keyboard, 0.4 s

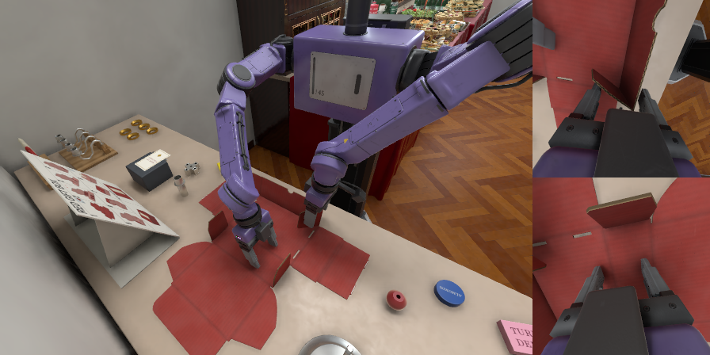R -58 595 359, 19 97 -15, -62 0 -78, 69. L 97 561 454, -10 99 7, 62 1 78, 68. Base. Camera 1393, -6 67 74, 100 9 0

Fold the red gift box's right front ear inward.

R> a2 r101 w34 i1 j1 x36 L> d23 r44 s14 q17 l2 z26
